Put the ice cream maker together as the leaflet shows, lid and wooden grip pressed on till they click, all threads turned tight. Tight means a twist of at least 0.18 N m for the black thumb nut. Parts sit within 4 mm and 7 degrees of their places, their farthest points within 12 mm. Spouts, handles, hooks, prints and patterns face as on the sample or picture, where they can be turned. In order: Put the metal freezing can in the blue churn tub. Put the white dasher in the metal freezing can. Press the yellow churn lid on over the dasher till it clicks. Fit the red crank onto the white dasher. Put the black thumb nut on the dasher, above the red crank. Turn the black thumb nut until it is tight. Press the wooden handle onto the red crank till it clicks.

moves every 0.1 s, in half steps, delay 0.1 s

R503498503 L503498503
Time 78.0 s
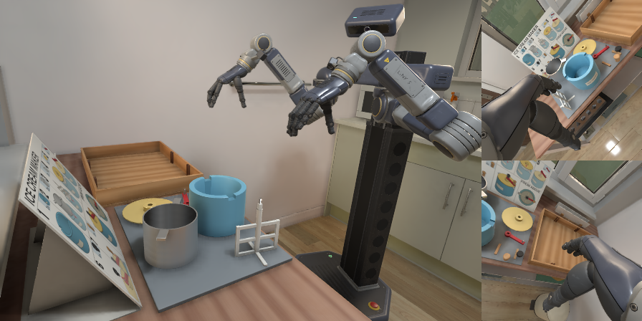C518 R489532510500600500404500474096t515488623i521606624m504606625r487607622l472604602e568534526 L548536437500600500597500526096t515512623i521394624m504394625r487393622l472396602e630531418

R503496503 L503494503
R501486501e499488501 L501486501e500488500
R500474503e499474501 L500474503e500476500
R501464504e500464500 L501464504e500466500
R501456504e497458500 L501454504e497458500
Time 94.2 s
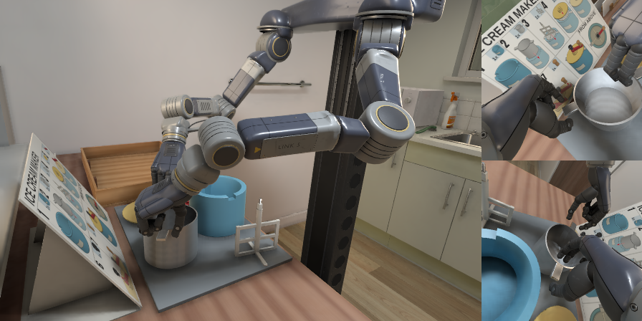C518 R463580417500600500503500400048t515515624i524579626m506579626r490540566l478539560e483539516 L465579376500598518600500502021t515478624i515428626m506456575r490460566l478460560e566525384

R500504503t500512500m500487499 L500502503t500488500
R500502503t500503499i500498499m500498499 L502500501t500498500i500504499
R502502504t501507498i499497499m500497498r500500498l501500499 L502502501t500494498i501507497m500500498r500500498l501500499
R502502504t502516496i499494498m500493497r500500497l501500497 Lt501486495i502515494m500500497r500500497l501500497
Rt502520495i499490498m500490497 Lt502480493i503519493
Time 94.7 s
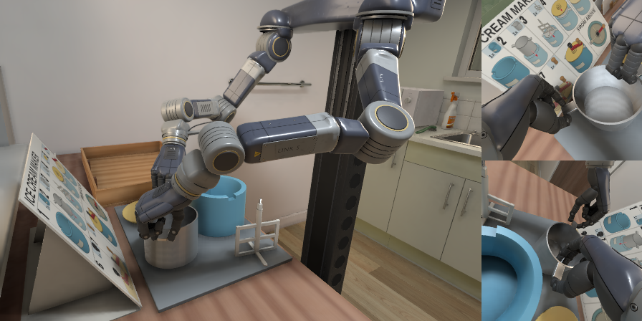C518 R463582417500600500503500400032t515523624i524570625m506571625r490540566l478539560e483539516 L465581376500598518600500502008t515470624i515438625m506456575r490460566l479460559e566525384

Rr500500497l501500497 Lm500500497r500500497
Rt502520494i499489497m499488496r500500497l501500497 Li504519493m500500497r500500497l500500498
L502496504m500500497l500500498
R500490503r500500497l500500498 L502488504i503519493m500500497r500500497l500500498
R500480503m500489497l500500498 L502478504m500500497r500500497l501499498
R499462502500496500500 L503464502499496502500
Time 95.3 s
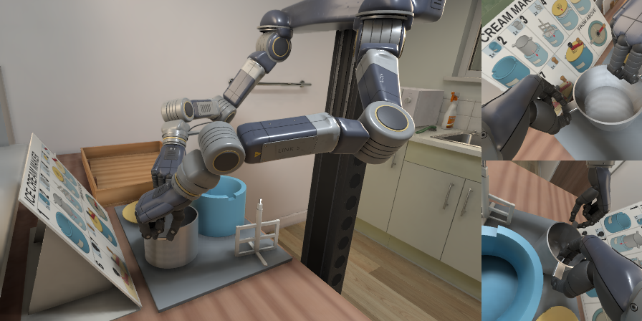C518 R463581417500600500503500400029t515525624i523569625m506569625r490540561l479539555e483539516 L465581376500598518600500502005t516468624i518439625m506456569r490460561l479460555e566525384

R496448502500492500500i499490498r500501497l500501498 L508448503499492502500m500500497r500499497l500499498
R493428502500488500500 L512428504500488500500
R490412503500484500500 L515410503500484500500e518470476
R491402506500480500500e457454484 L520402507500480500500m500499497r499499499l500499498e522466474
R496404512500478500500r500501499l500501499e461454489 L525404516500478500500e523470479
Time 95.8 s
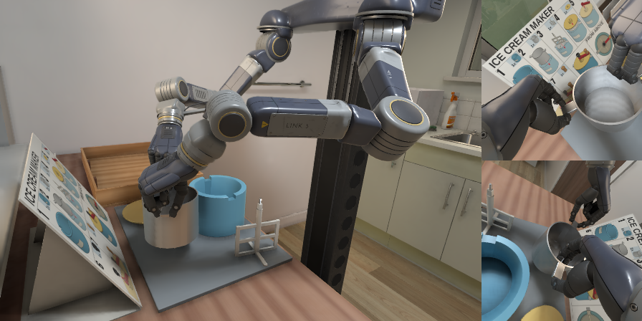C518 R462566417500600500512500401029t515525624i524569625m507569625r490541557l479540552e477534514 L466565377497598518599501511005t516468624i516439625m506456565r490459557l479459552e571521380

R511422535500478500500 L539422541500478500500e531486488
R526444559500478500500 L556444566500480500500r500498499e540500497
R536466576500480500500m499489496r499502499 L566466583501480498500e541514505
R540480581501480498500 L568478589501478498500e536522511
R540488581501478498500 L569486592501478498500e530526517
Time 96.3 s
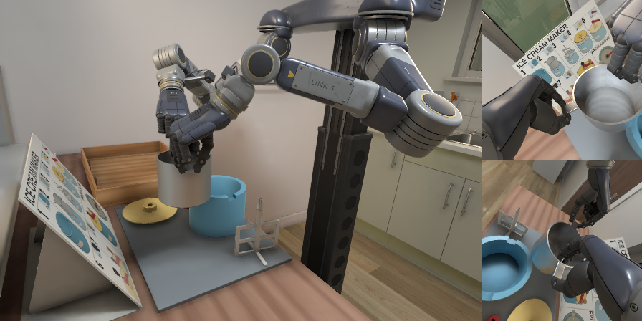C518 R465548427499600499531500405029t515525624i524569625m507570626r490542556l478541551e472530518 L478547389494598516595501531006t516468624i516440625m507455563r490457556l478458551e582519378

R540490578501478498500 L567490591501480498500e521526518
R539494575501480498500 L565494587501480498500e511526518
R537500569503482500500 L562500582501480498500e506528519
R525514550502484501500 L547516561498484499500e505526521
R514526528500488500500 L529528538498490499500e507524520
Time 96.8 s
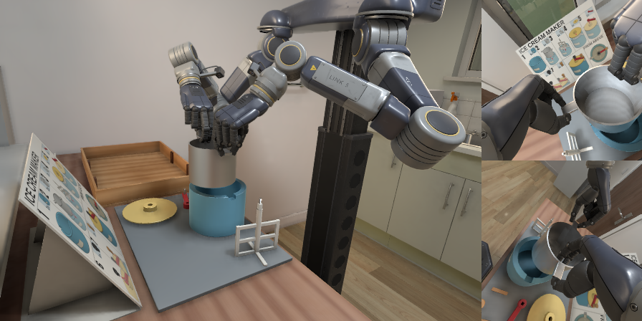C518 R476546447500600500549500413029t515525624i524569625m506569625r490543556l478541551e477537530 L496545412490598515587501549006t516468624i516440625m507455563r490457556l478458551e588527383

R506520512501494498500 L514520518501494498500e505514511
hold
hold
R502498501
hold
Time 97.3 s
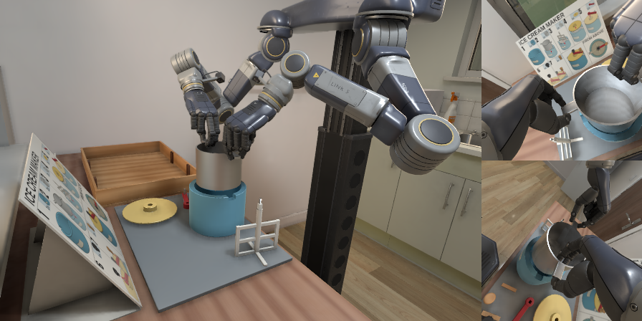C518 R478550451501600500554500416029t515525624i524569625m506569625r490543556l478541551e480539533 L499549417490598515584500554006t515468624i516439625m507455563r490457556l478458551e589530386

hold
R503498502t501520495 L503498502
R503500502 L503500502
hold
hold
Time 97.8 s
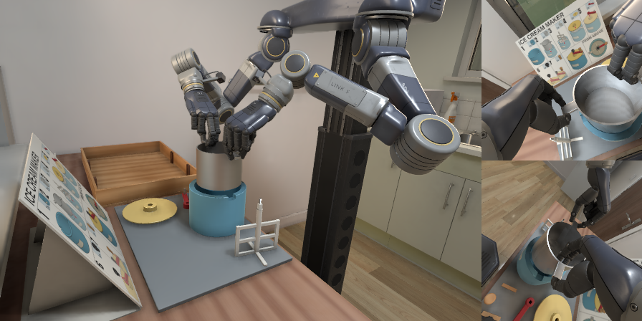C518 R478550451501600500554500416029t515525624i523569625m506569625r490543556l478541551e481540533 L500550417490598515584500554006t515468624i516440625m507455563r490457556l478458551e590530386

hold
R502502501500502503500 L502504501500502503500
R502510501501502506500 L500512500
R502514501 L500516500
R502516501 L502518501
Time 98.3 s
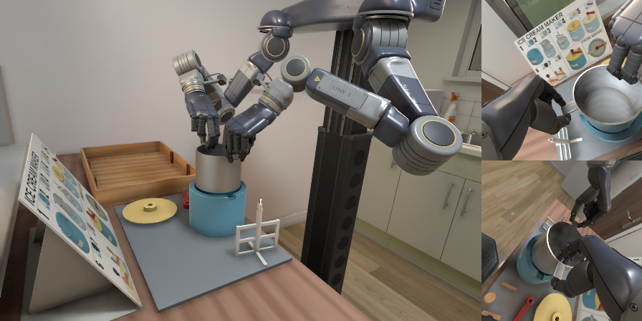C518 R478552451498600500553501415030t515525624i523569625m506569625r490543556l478541551e481540533 L499552417489598515585501553006t515468624i516439625m507455563r490457556l478458551e591531387

R500522503 L502524501
R500530503 L502530501
R502546501 L502544501
R503560502 L502558501
R503564502 L503566502e527510517
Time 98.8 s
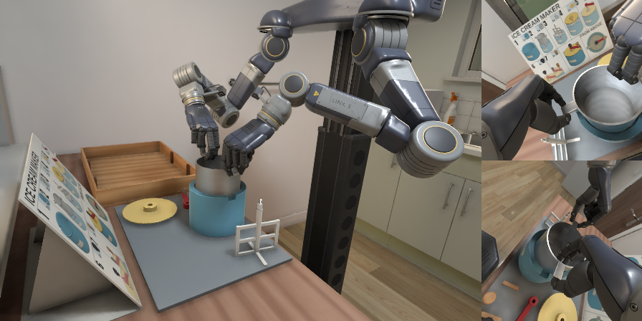C518 R478562451498600501553501415029t515525624i523569625m506569625r490543556l478541551e486543535 L499562417489598515585501553006t515468624i516440625m507455563r490457556l478458551e596534390

R500562503 L503564502e525508513
R500550503 L502550501
R500536503 L502534501
R502524501 L502524501
R502518501 L502518501
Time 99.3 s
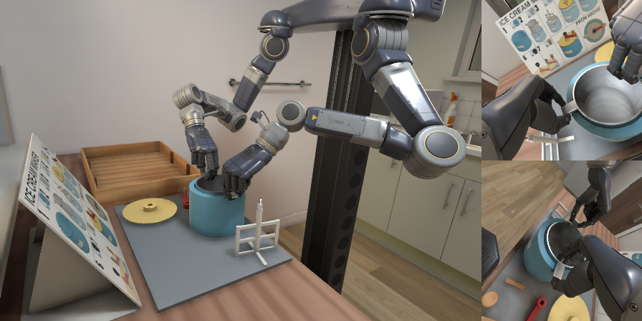C518 R478576451498600501553501415029t515525624i523569625m506569625r490543556l478541551e493548537 L499576417489598515585501553006t515468624i516440625m507455563r490457556l478458551e601536394

R503508502 L503508502
L503500502
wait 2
Rt501510498i500495499m500495499 Lt501491498i502510497
Rt499500500i500499500m500499500 Lt500499500i500500501
Rt500499500i500502500m500502500 Lt500501500i500499500
Rt500498500i500503500m500503500 Lt500502500i499497500
Rt500497500i500504500m500504500 Lt500504499i500497499
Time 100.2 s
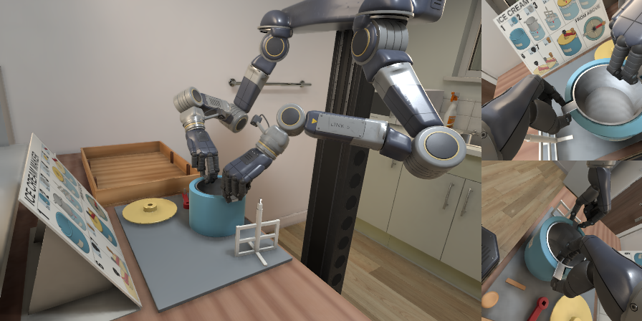C518 R478578451498600500553501415032t515522625i524570625m506570626r490543556l478541551e494548537 L499578417489598515585501553008t515469624i516438626m507455563r490457556l478458551e601536395

Rt500492500i500508500m500507500r500499502l500499502 Lt500506500i500493500m500500502r500501502l500501501
Ri500506500r501497503l501497503 Lt500506500i500494500m500503504r500504504l500502505
Rt500495500r500499505l501498505 Lm500501508r500501505l500501504
Rt500499500r500499503 Lm500501508r500501503l501502504
R499484504500502500500r500500502l500500503 L502486501499502502500m500500506r500499504l501501504
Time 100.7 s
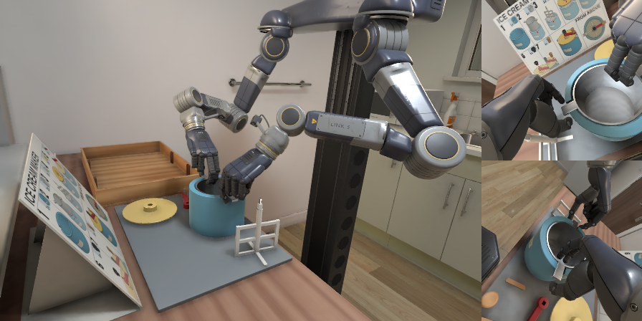C518 R478578451498600501553501415048t515515625i524578625m506578626r490541559l479539554e494548537 L499578417489598515585501553017t515476624i515431625m507457567r490460559l478460554e601536395

R496456509500506500500r500501504 L503464500497502500500m500500502l501501504
R484438525498516499500r500501504l500500502 L514448488495504496500m500500502r500499503l500500503
R464438553498528499500e501498526 L534444470489510492500r500500502
R450446575501534498500r500499501l501500502 L550448455484512491500t500498500i500502500r500501502l500500501
R446456584501534498500r500499501 L558458448484512491500t500492499i500508499m500499499r500501500l501500499
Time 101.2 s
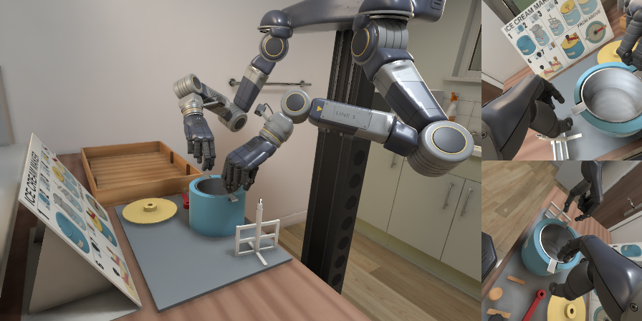C518 R473567457499600500542501409048t515515625i524578625m506578626r490542564l478539558e494548539 L503568413492599511587501549018t515477624i515430625m507457573r490458564l478461559e602532391

R445464586498534499500 L551478453487512491500t500498500i500503500m500499501r500501501l501500500e549444477
R444466588498536499500r500499501l500500501 L538500465490510493500t500491498i501509498m500500499r500500499l500500499e537458487
R448470578501532498500 L523510482494506495500t500503501i500497501m500500502r500500501l500500501
R457476563501524498500 L510508493
R472484542500516500500 Li499494501
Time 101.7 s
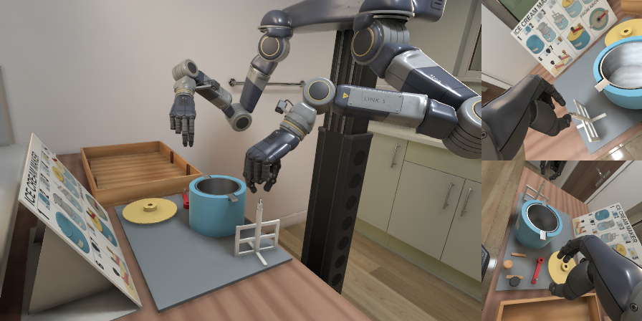C518 R459557479500600499511499401048t515515625i524578625m506578626r490540566l479539560e499549547 L515564402499600500591500541008t515470623i516438624m507457573r490460565l479461559e613520386

R489494519
hold
hold
hold
hold
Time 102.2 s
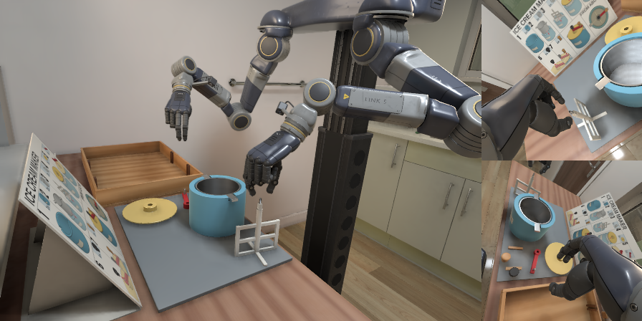C518 R455555484500600499504499400048t515515625i524578625m506578626r490540566l479539560e499549548 L515564402500600500591500541016t515475625i515432625m507456575r490459566l479461560e614520386

hold
L499498502
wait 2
L502500501
hold
L502502501
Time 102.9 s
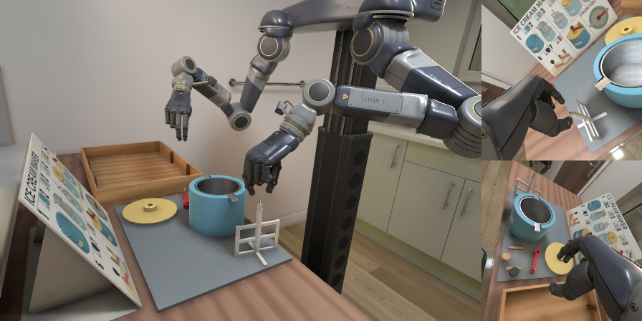C518 R455555484500600499504499400048t515515625i524578625m506578626r490540566l479539560e499549548 L514564402500600500591500541016t515475625i515432625m507456575r490459566l479461560e613520386

L503516502
L503530502
L504536501
L502536501
L502536501
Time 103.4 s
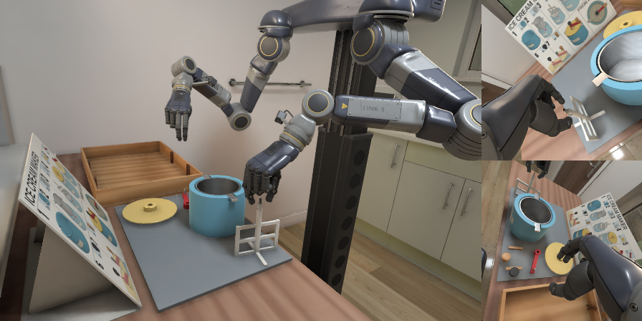C518 R455555484500600499504499400048t515515625i524578625m506578626r490540566l479539560e499549548 L515571402500600500591500541016t515475625i515432625m507456575r490459566l479461560e614522388

L502532501
L502522501
L502514501
hold
hold
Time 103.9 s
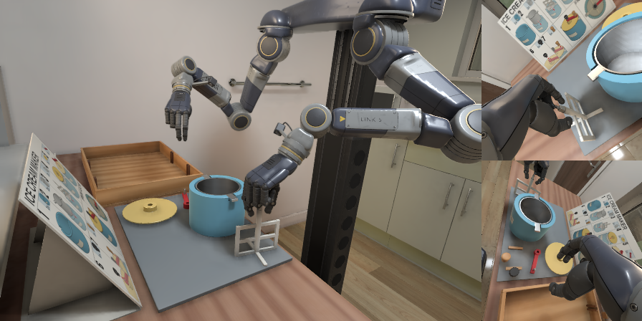C518 R455555484500600499504499400048t515515625i524578625m506578626r490540566l479539560e499549548 L515578402500600500591500541016t515475625i515432625m507456575r490459566l479461560e615525390

hold
L500500503498500499500t500494500i500505500
L500502503
L502502501t500494500i500505500
L502502501t500495500i501505500
L502500501500498500500t500495500i501505500
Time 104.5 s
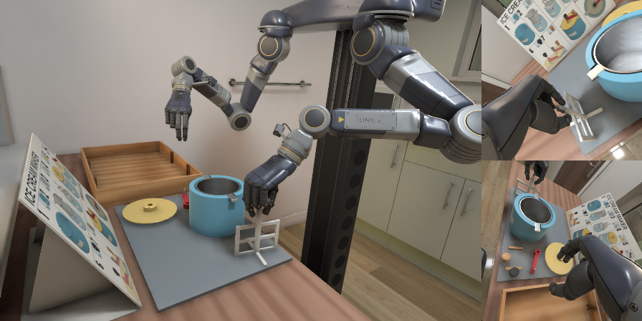C518 R455555484500600499504499400048t515515625i524578625m506578626r490540566l479539560e499549548 L515578402500600500591500541008t515469625i515436625m507456575r490459566l479461560e615525390

Lt500495500i501505500
Lt500495500i500505500
L502500501t500497499i500504499m500500499
Lt501493497i501508497m500500497r500500498l500500498
Lt501491496i502509496r500500497l501500497
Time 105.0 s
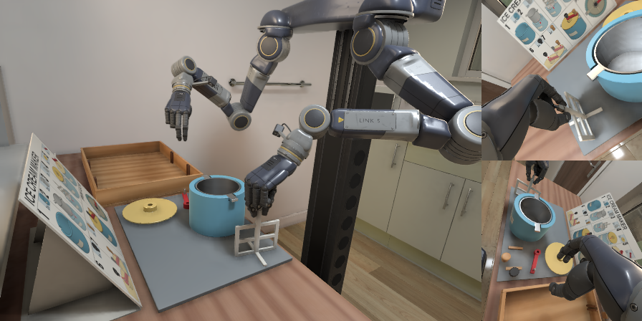C518 R455555484500600499504499400048t515515625i524578625m506578626r490540566l479539560e499549548 L515578402500600500591500542002t515466625i516440626m507456575r490459566l479461560e615525391

Lt501489497i502510497m500500497
L503500500m500500497r500500497l501499497
Lm500500497r500500497
Li501510497m500500497l500500498
L502500501m500500497r500500497l500500498
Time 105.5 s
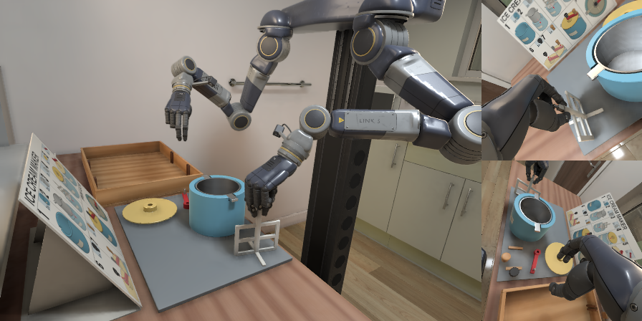C518 R455555484500600499504499400048t515515625i524578625m506578626r490540566l479539560e499549548 L515578402500600500591500542001t515465625i517441626m507456570r490460561l479460555e615525391

hold
L502492501m500500497r500499497l500499498
L502478501500502500500
L502462501500510500500m500500497l500499498
R502498501 L502448501500524503500m500500497r499499498e503446462
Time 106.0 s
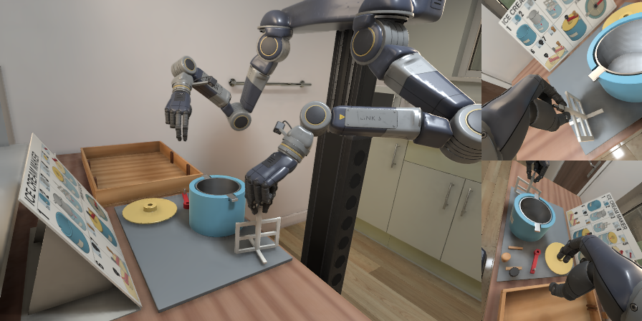C518 R455555484500600499504499400048t515515625i524578625m506578626r490540566l479539560e499549548 L515575402501600500592500540001t515465625i516441626m507456566r490459558l479460552e615525390

L500438503500534503500
L500436503500538503500
L498436506502538504500
L496438509503536502500
L490442517502536501500
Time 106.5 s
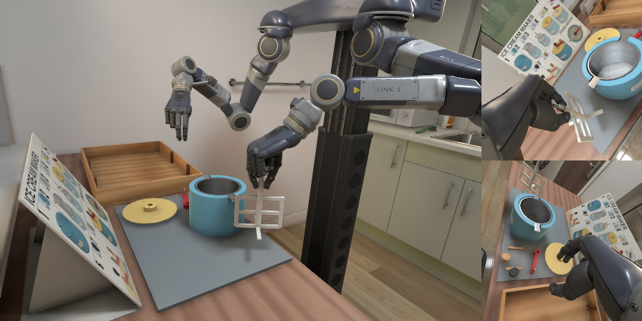C518 R455555484500600499504499400048t515515625i524578625m506578626r490540566l479539560e498549549 L514559402498600501600502509001t515465625i516441626m507456563r490458556l478459551e616506380

L484446525500538503500
L479454532500538503500
L473462537503536502500
L469470542503536502500e448476480
L467476545500536503500e441490482
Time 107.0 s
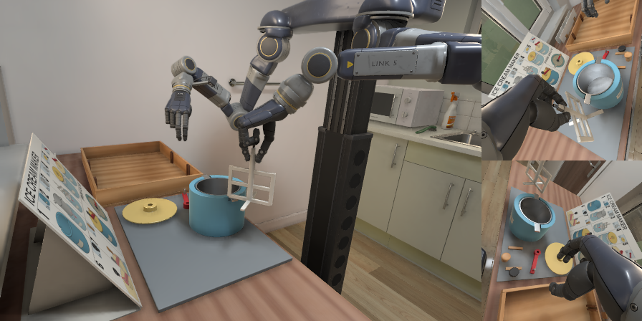C518 R455555484500600499504499400048t515515625i524578625m506578626r490540566l479539560e498549549 L508547410497600503597504475001t515465625i516441626m507456563r490458556l478459551e609491373

L466482547500536503500e436502486
L465488549502538501500e429508488
L464490550502538504500e429512493
L464492550502536504500e432514495
L465496549500536503500
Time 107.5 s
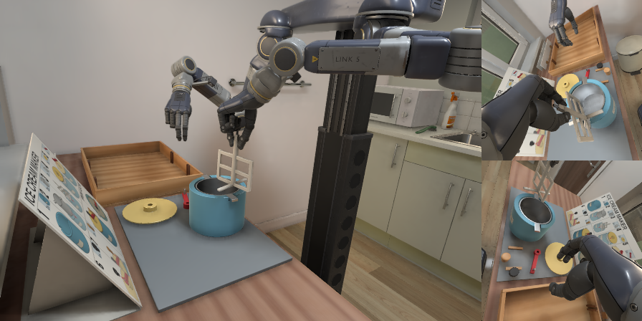C518 R455555484500600499504499400048t515515625i524578625m506578626r490540566l479539560e499549548 L498543423495600505582506443001t515465625i516441626m507456563r490458556l478459551e591491369

L465500549500536503500
L468510544502536504500
L475524534500532503500
L486526522500524503500
hold
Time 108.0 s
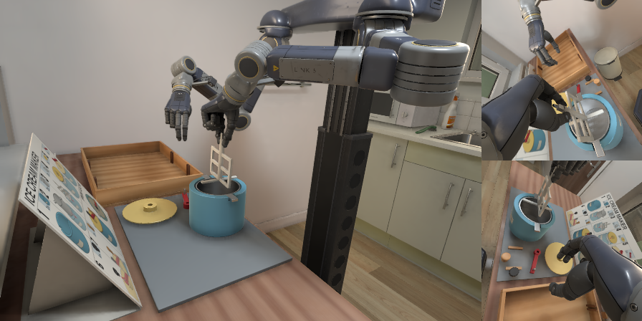C518 R455555484500600499504499400048t515515625i524578625m506578626r490540566l479539560e499549548 L489546434495600507559508420001t515465625i516441626m507456563r490458556l478459551e574497370

L502502501500502500500
L503498500
hold
hold
hold
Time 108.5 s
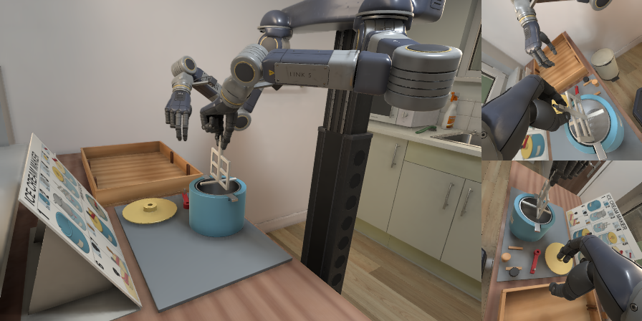C518 R455555484500600499504499400048t515515625i524578625m506578626r490540566l479539560e499549548 L489547434495600507557509418001t515465625i516441626m507456563r490458556l478459551e572499371

L500496500
hold
hold
hold
L501502498502494501500e506500499
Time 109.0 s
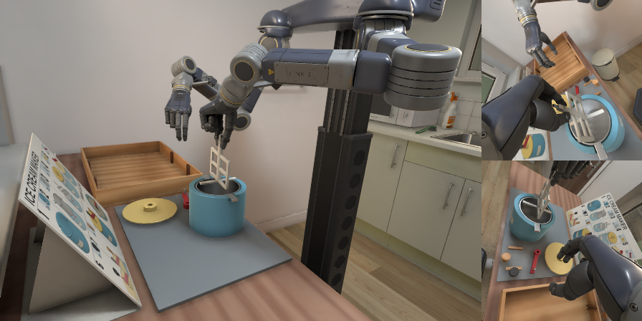C518 R455555484500600499504499400048t515515625i524578625m506578626r490540566l479539560e499549548 L489547434495600507557509418001t515465625i516441626m507456563r490458556l478459551e572499371

L501506498504488501500e511502498
L501510498504490501500
L503512500502496501500
L505510496
L508510493
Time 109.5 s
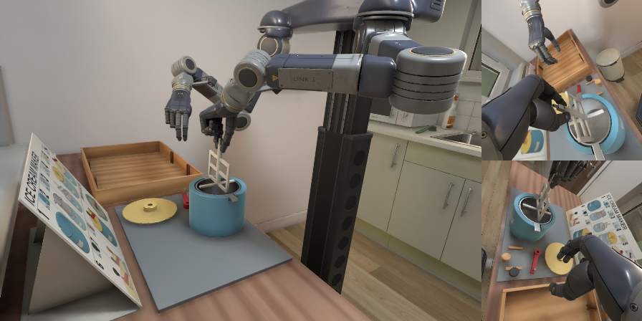C518 R455555484500600499504499400048t515515625i524578625m506578626r490540566l479539560e499549549 L489549433494599509562511422001t515465625i516441626m507456563r490458556l478459551e574500371

L505512496498500499500
L502514501497500498500
L499510504
hold
hold
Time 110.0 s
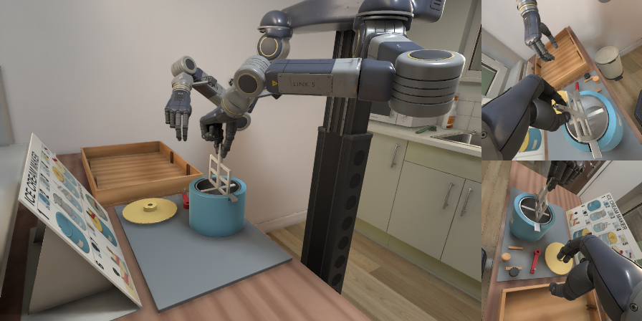C518 R455555484500600499504499400048t515515625i524578625m506578626r490540566l479539560e499549549 L489552433495600508562509422001t515465625i516441626m507456563r490458556l478459551e574501371

hold
L500522507494500498500
L496548512490500497500e472498504
L494562515489500495500t502490497m500499500r500499500l500499500
L496564512489500495500
L499560509
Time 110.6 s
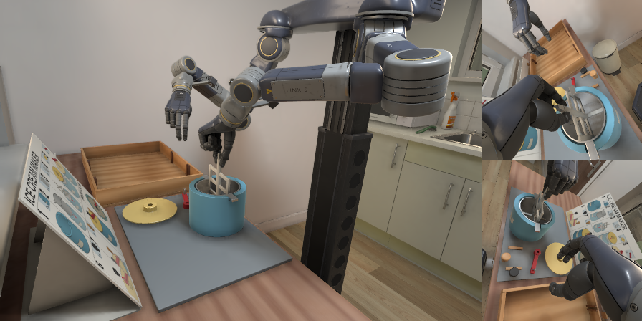C518 R455555484500600499504499400048t515515625i524578625m506578626r490540566l479539560e499549549 L488561434498600502562503422002t515465625i516441626m507456563r490458556l478459551e569501372

L500554503
L503538500
L504522501
L502510501e497500500
hold
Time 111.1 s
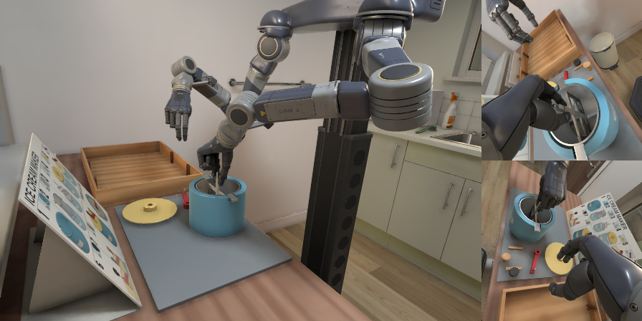C518 R455555484500600499504499400048t515515625i524578625m506578626r490540566l479539560e499549548 L488574435499600499562500422002t516465625i516441626m507455563r490457556l478458551e567508374

L502500501
hold
Lt502492498i501507498
Lt500497499i500503499
L502498501t500501500i500499500
Lt500502500i500498500
Lt500503500i500497500
Lt500504500i499496500
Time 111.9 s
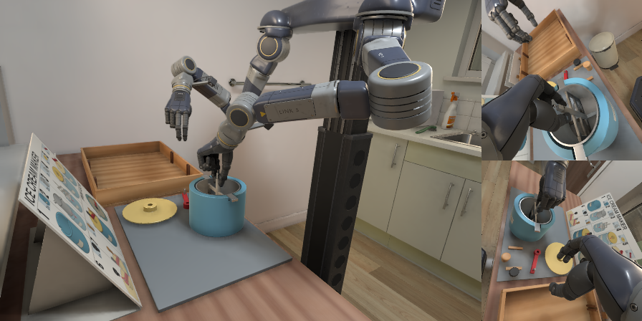C518 R455555484500600499504499400048t515515625i524578625m506578626r490540566l479539560e499549548 L488574435499600499562500422004t515467625i516440626m507455563r490457556l478458551e567507374

Lt500508500i499492500m500502503r500501502l501502502
Lm500503505r500502506l500501503
Lt500504500m499501507r500500505l501502505
Lm499500504r500501503l500501503
Lm500500503r500500502l501502503
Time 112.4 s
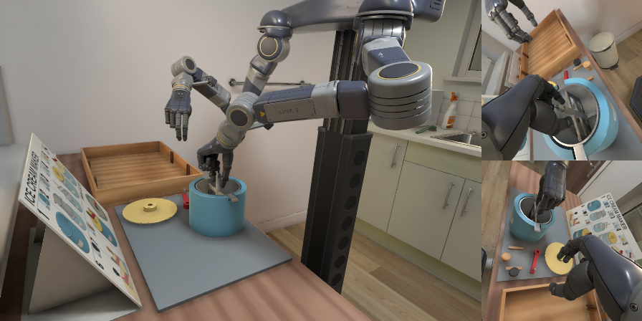C518 R455555484500600499504499400048t515515625i524578625m506578626r490540566l479539560e499549549 L488574435499600499562500422015t515475625i515432626m507458568r490459561l478460554e567507374

L503500502m500500502r500500502l501501503
Lm500500502r500500502
Lm500500502r500500502
Lm500500502r500500502l500500501
R497508490500498500500t500497500i500503500m500503500 L503484500m500500502r500500502
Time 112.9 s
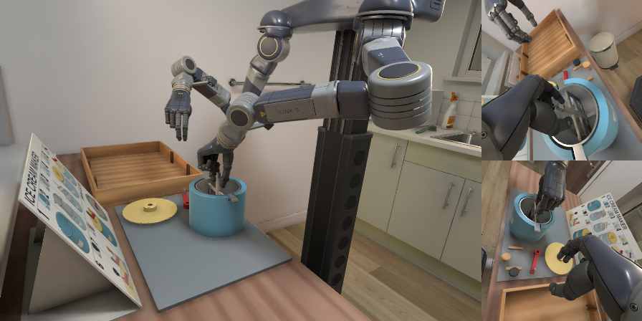C518 R455555484500600499504499400048t515515625i524578625m506578626r490540566l479539560e499549548 L488574435499600499562500422016t515475625i515431626m506458572r490459564l479461558e567507374

R487524471500494500500 L503458500m500499502r500501501
R479540450502488501500i500503500 L506436492500496500500r500501501
R473552436502484501500 L513424479500492500500e520456483
R470560426500482500500 L525434459500486500500e547458480
R467560424499482502500 L543458435501482498500e573472484
